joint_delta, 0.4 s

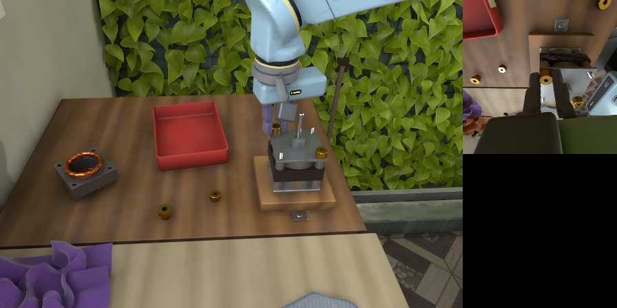R joints 12 34 -31 88 -2 74 9, 521 -290 107, 0 0 -100, -97 -23 0, 16. Torso joints 365. Camera 618 214 463, -5 -77 -63, -100 6 1

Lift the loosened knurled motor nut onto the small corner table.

R589467650518413471045484
